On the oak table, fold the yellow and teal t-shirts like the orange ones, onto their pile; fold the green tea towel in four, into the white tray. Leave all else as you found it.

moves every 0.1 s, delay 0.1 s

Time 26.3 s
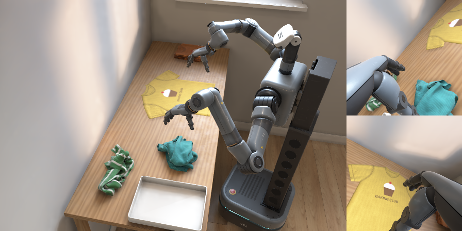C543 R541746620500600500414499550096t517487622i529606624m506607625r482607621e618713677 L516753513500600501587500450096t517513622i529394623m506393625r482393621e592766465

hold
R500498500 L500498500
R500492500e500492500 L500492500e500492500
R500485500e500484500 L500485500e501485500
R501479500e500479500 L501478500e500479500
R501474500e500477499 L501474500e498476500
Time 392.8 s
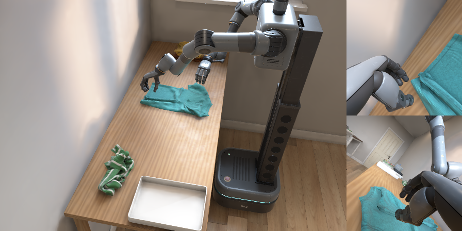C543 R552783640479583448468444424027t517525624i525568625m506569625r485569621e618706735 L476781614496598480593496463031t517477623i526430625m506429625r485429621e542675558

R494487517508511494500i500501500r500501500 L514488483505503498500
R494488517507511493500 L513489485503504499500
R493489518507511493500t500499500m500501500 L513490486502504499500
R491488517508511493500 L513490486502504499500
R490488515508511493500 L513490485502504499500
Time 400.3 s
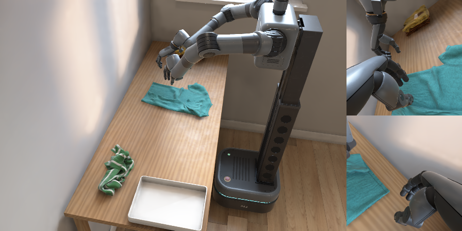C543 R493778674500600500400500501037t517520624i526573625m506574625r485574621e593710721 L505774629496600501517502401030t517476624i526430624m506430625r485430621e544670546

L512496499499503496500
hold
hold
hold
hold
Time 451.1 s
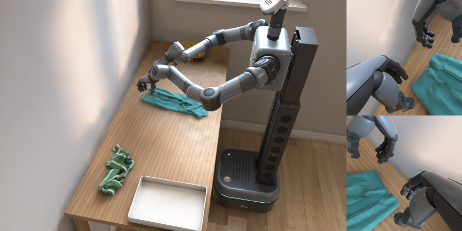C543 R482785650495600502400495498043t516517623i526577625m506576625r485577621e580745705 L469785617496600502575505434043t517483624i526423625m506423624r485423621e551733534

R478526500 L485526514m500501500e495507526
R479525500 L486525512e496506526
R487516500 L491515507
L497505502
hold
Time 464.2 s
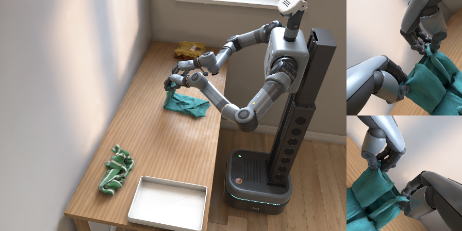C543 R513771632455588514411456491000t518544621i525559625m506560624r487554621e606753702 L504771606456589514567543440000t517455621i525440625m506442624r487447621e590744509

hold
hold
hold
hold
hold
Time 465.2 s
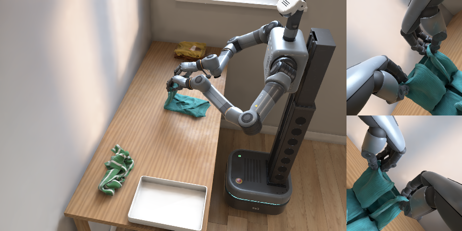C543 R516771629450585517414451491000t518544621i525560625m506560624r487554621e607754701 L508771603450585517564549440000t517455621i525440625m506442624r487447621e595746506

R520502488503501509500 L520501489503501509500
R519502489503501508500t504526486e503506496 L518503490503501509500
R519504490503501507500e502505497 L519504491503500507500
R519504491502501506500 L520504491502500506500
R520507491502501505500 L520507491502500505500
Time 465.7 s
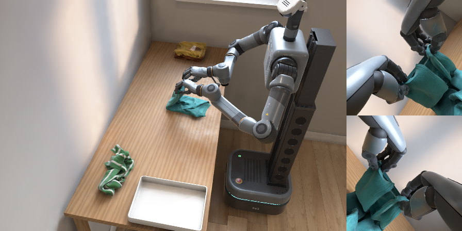C543 R527772623438575522422438489000t518544621i525560625m506560624r487554621e609759699 L518772597438575522555561443000t517455621i525440625m506442624r487447621e613755501

R520510491502500504500 L519510492502501505500
R520512492502500505500 L519512493502501505500
R519513493502500505500 L519514493502500505500
R518514493502501504500e505506496 L518514493502500505500
R517513493502500504500e504505496 L518514493501500504500
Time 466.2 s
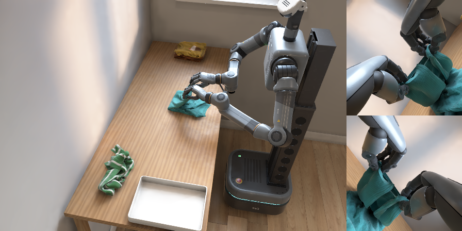C543 R539778618431568525429431487000t518545621i525560625m506560624r487554621e614764696 L529778592430567525547569445000t517454620i525440625m506442624r487447621e638768506

R517513493502500504500e505506496 L517514493501500504500
R517515494501500504500e506507495 L517515494501500504500
R517515494501500504500e506507495 L517516494501500504500
R516516494501500503500e505507494 L516516494502500503500
R516517494502500503500 L516517494502500503500
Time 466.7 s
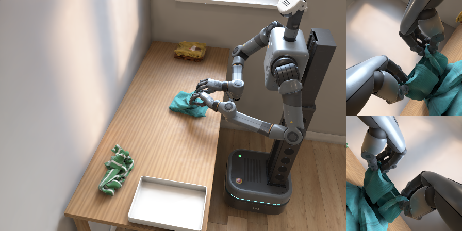C543 R547785615426562526434427486000t518545621i525560625m506560624r487554621e616767695 L538785589426562526543573447000t517454620i525440625m506442624r487447621e657775518

R514516495502500503500 L515516494501500504500
R508509497501500502500 L509510497
R503503499
L499500500
hold
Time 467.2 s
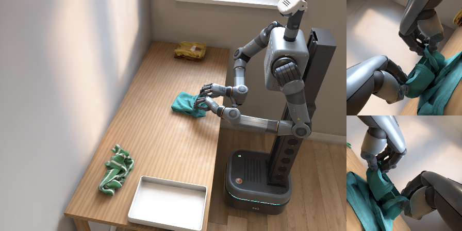C543 R552790613424559527436424484000t517545620i525560625m506560624r487554621e618770692 L542790588423558527539575448000t517454620i525440625m506442624r487447621e670777533

hold
hold
R500500501 L500499501
R499500501 L499499502
R499500501
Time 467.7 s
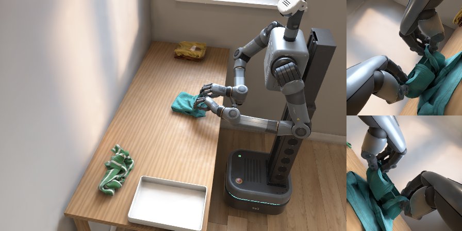C543 R552790614424559527436425484000t517545620i525560625m506560624r487554621e618770692 L542790588424559527540575448000t517454620i525440625m506442624r487447621e670777533

hold
hold
hold
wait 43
R503503499500500502500 L503504499501501501500
R506506497501500503500 L506507497502501502500
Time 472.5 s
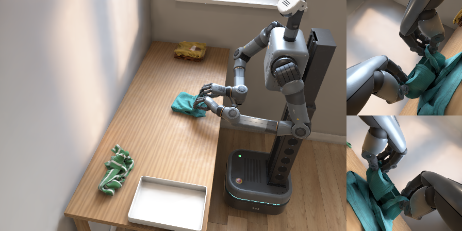C543 R551790614424559527436425484000t517545620i525560625m506560624r487554621e618770693 L542790588424559527540575448000t517454620i525440625m506442624r487447621e669777533

R507508497501500503500 L507508496501500503500
R507507497501500503500 L507507497501500503500
L504504498
L501502499
hold
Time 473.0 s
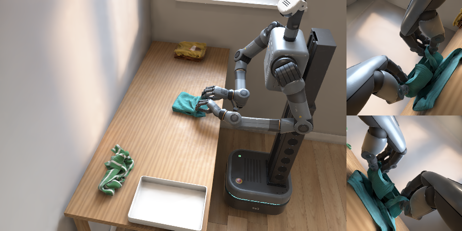C543 R554793612421554528440422483000t517545620i525560625m506560624r487554621e619771691 L545793587421555529536578449000t517454620i525440625m506442624r487447621e674777541

hold
L500500500
hold
hold
L500500499
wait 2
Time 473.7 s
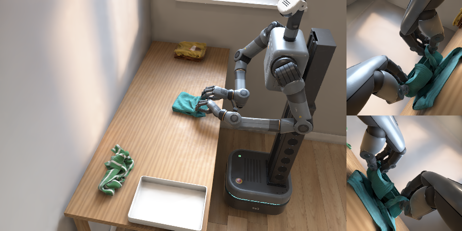C543 R554793612421555528440422483000t517545620i525560625m506560624r487554621e619771691 L545793586421555529536578449000t517454620i525440625m506442624r487447621e674777541

L500500500
hold
Rt503522489i499482492m500491496r500501500 Lt504478489i498518492m500508496r500499500
Rt501506497i499492496m500498498r499507500 Lt501495497i499508496m500501498r499493500
Rt500487502i501505499m500506500r499511500 Lt500514502i500496499m500492500r499486500
Rt500480503i501510500m500509500r499514500 Lt500521503i501491500m500490500r499489500
Rt500478503i501511501m500509501 Lt500523503i501490501m500489501r499491500
Rt500487502i501507501m500505501 Lt500513502m500495501r500495500
Rt500496500i500502500m500501500 Lt500504500i500498500
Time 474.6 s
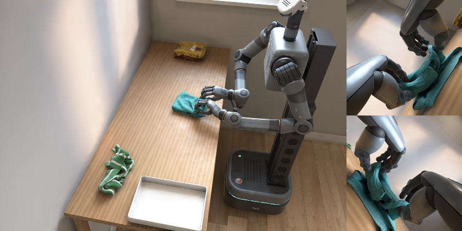C543 R554793612421555528440422483024t517528623i525568624m506568625r486568621e619771691 L545793586421555529536578449024t517472623i525432624m506432624r486434621e674777541

Lt500499500
Ri500499500 Li500501500
hold
hold
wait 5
R510498499499500499500 L508497494500500499500
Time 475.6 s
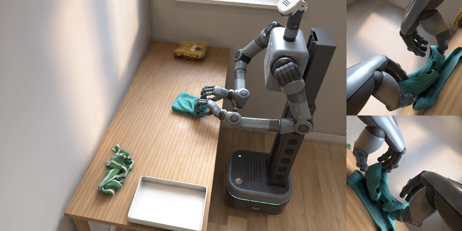C543 R554793612421555528440422483029t517524623i526569625m506569625r485569621e619771691 L545793586421555529536578449028t517476623i526431625m506430625r485431621e674777541

R520494498499500497500 L516493489499500497500e514487482
R521488498498500494500 L517488489497500495500e511483467
R516484497497500491500 L513483493496499492500e500481453
R509479497496500489500 L508478496496499489500
R504476498495500488500t500501500i500499500m500499500r500499500e499500499 L504475498496500488500m500501500r500502500
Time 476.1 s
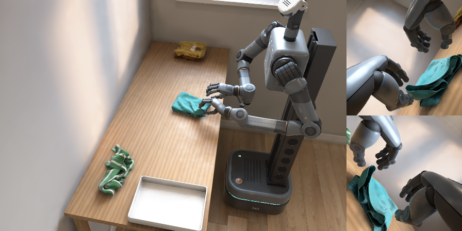C543 R563787611429566525430430487029t517524623i526569625m506569625r485569621e622773692 L552787582429566525546570446028t517476623i526431625m506430625r485431621e675767519

R500477499495500487500t500503500i500497500r500497500e497499498 L499475500496500487500t500496499i500502499m500502499r501506500
R496477501495500486500t500501500i500498500m500498500e497500496 L495476502495500486500t500498500i500502500m500503500r500502500
R492479503495501486500t500502500i500498500e497500495 L491479503494500486500t500496500i500502500m500502500
R490481505495500487500t500509498i500494498m500496499e496499495 L490481504494500487500t500491498i500505499m500503499
R493488503497500492500t500501500i500499500m500499500 L494489502496500492500t499500500i500501500m500501500e458458484
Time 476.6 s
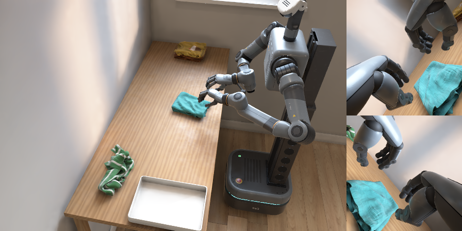C543 R561776612447582519416447493024t517526623i525566625m506567625r486567621e621772691 L551776583447582520560553441023t517472623i525433624m506433625r486433621e648744489

Rt500506499i500497499m500498499 L498496501e476470492
R501499500500500500500t499496501i500503501m500501500 Lt500505501i500498501m500499500e483476496
Lm500499500e484475497
Rm500501501 Le484474498
Le483472499
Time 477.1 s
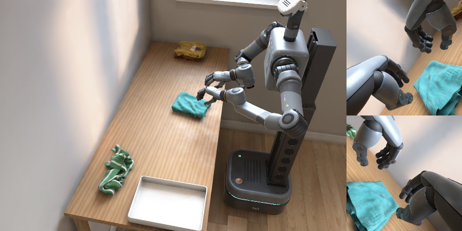C543 R561774612451585518413451493022t517528623i525566625m506566624r486567621e620772690 L550774583451585518563549440023t517473623i525434625m506433624r486433621e632726484

Le483474501
Le485476502
Le488479501
L500499500e488480503
Le489481503
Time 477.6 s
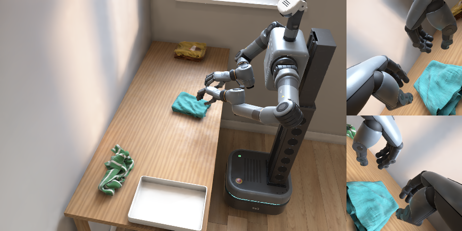C543 R560775612451585518413451493023t516527623i525566625m506567625r486567621e620772690 L550775583451585518563549440023t517473623i525434625m506433625r486433621e623711484

Le491485503
Le492488503
R498497501499500498500t501502500i500499500m500499500r500499500 L498497501500500499500t500498500i500502500m500501500r500501500
R493494502498500495500t501506499i500497499m500498499 L493493502498500496500t500494499i500504499m500502499
R490491503497500493500t500501500i500499500m500499500 L490492504497500493500t500498500i500501500m500501500e491491504
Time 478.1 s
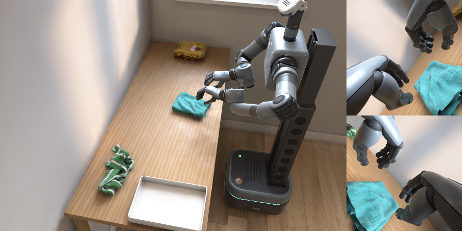C543 R560774612452586517412453494022t517528623i525566625m506566625r486566621e620772690 L549774583452586517564548439022t517472623i525435625m506434624r486433621e619706486

R489490504497500493500 L489491505497500492500t500501500e488486505
R492492504498500495500 L492492503498500495500e492487504
Li500499500
L500499500
hold
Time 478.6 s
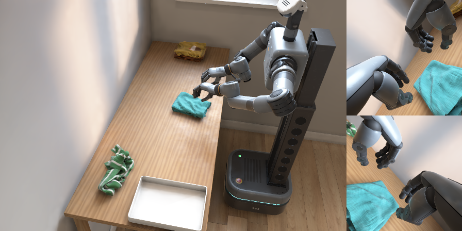C543 R556771614460591514408461495020t517528623i525565625m506565625r486566621e619772689 L546771584460590514567540438021t517472623i525435625m506434624r486434621e615701487

hold
hold
hold
R500501500
hold
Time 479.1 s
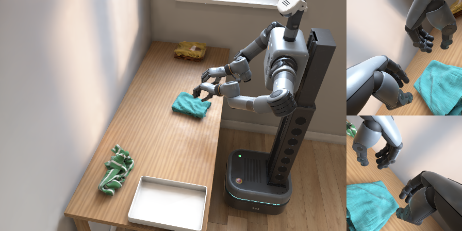C543 R556771614460591514408460495020t517528623i525565625m506565625r486566621e619772689 L546771584460590514567540438021t517472623i525435625m506434624r486434621e615701487

hold
R488501505498504497500t500498500i500502500m500502500r500502500 L489500508498504497500t500502500i500498500m500498500r500498500
R476502510495509494500t500496500i500504500m500503500r500503500 L478501516495508494500t500504500i500496500m500496500r500497500
R472503511494510493500t500494500i501506500m500506500r499506500 L473503518494510492500t500505500i501494500m500495500r500495500
R472505511494510493500t500497500i500503500m500502500r500503500 L473505517494511492500t500503500i500497500m500497500r500497500
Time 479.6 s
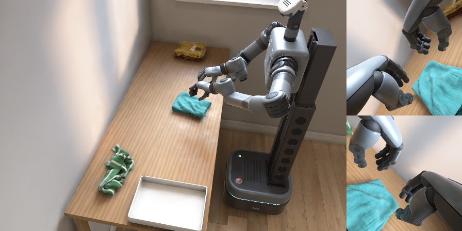C543 R550771616467593513406466505025t517526623i525568625m506568625r486568621e618772687 L540771588466593513564533431027t517475623i525432625m506432624r486432621e611704489

R475506511494510493500t500494500i501506500m500506500r499506500e493498491 L475506516494510493500t500505500i500495500m500495500r499494500
R476507511494510494500t500498500i500502500m500502500r500502500 L477507515494510493500t500503500i500498500m500497500r500497500
R477508511495508494500t500494500i501506500m500506500r499506500 L477508514495508494500t500506500i501495500m500494500r500495500
R477510510496506494500t500498500i500502500m500502500r500502500 L477510513496506494500t500503500i500498500m500498500r500498500
R477513510497504494500t500495500i500505500m500505500r500505500 L478512511497503494500t500505500i500495500m500496500r500496500
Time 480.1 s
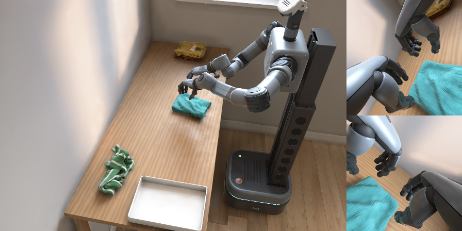C543 R537776622481598508405480524039t517520623i526575625m506574625r485575621e615772681 L527776597481598508554517418039t517481623i526426625m506425625r485425621e594705497

R478515509498502495500t500498500i500502500m500502500r500502500 L479514510497501495500t500502500i500498500m500498500
R480517509498501495500t500495500i500504500m500504500r500504500 L479518510497501495500t500504500i500496500m500496500r500496500e477501522
R480520509497500495500t500498500i500502500m500502500r500502500 L479521509498501495500i500498500m500498500r500498500e478501523
R480523509497500495500t500496500i500503500m500504500r500503500 L479522508498500495500t500504500i500496500m500497500r500497500
R483522508498501496500 L482522507498500495500
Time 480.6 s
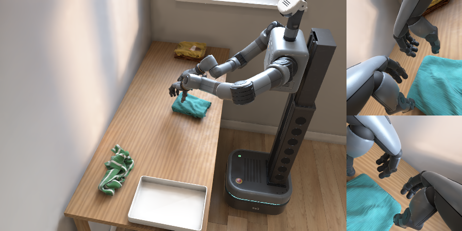C543 R525785626492600503404492527047t516515623i526579625m506579625r485579621e612770679 L515785602492600504553508415048t517486623i526421625m506421625r485421621e580706509

R490514505499501498500 L489514504
hold
L501499499500500500500
hold
L500499500
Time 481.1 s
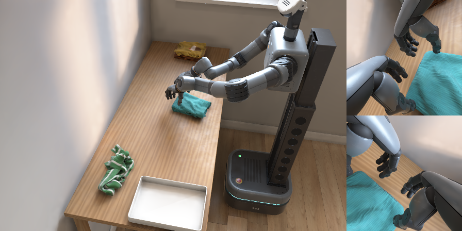C543 R522790628495600502404495528052t516513623i527580625m506581625r484581621e612770679 L512790603495600502553504415052t517488623i527419625m506419625r484419621e575707515

R499501500 L499501501
R499505501 L498505502
R499509501 L497509503
R499511501 L496511503
R498511501 L496511503
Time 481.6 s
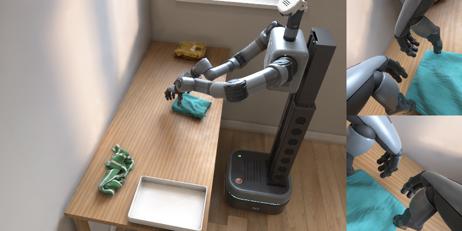C543 R521794628495600502404495528052t516513623i527580625m506581625r484581621e612770679 L510793604496600502553504415052t517488623i527419625m506419625r484419621e574709517

L498507502
R500502501
hold
hold
hold
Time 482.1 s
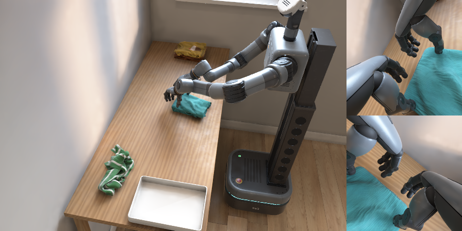C543 R521795629495600502404495528052t516513623i527580625m506581625r484581621e613771679 L510795604495600502553504415052t517488623i527419625m506419625r484419621e574711518

hold
R500505500 L500505500
R500512500 L500513501
R499518500 L499518501
R499520500 L499520500
R499516500 L499517500
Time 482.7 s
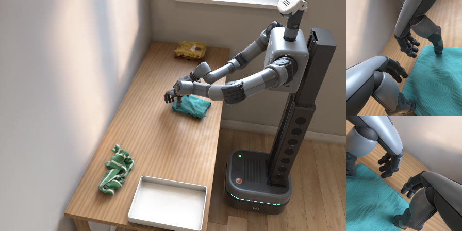C543 R521800629495600502404495528052t516513623i527580625m506581625r484581621e614771679 L509800605496600502553504415052t517488623i527419625m506419625r484419621e573714519

R500504500 L500510500
R501501500t501500501
Rt501499501 L499505499t501499501
L499504499
R499503500
